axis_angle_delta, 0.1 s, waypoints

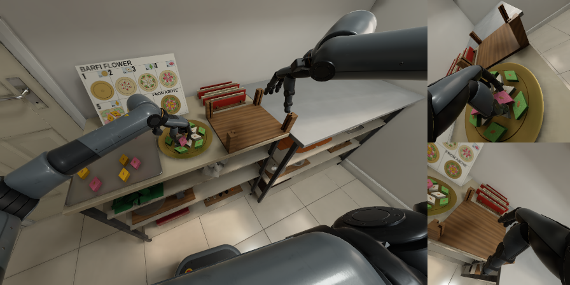R 498 -346 229, 0 0 -100, 100 0 0, 96, tips 17 -13 122, 29 106 123, 6 107 125, -18 107 121. L 580 3 41, 0 1 -100, -38 92 1, 17, tips 16 -21 124, 25 -66 125, 6 -44 66, -13 -41 58. Camera 126 -20 498, 65 -17 -74, -25 -97 0

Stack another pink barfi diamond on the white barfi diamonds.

right position: 0.0 0.0 0.0; rotation: 0.00 0.06 1.00 0.1
left position: 0.0 0.0 0.2; gripper: 1.8; thumb: 0.0 0.0 0.0; index: 0.0 -0.1 0.0; middle: 0.0 0.0 0.0; ring: 0.0 0.0 0.0
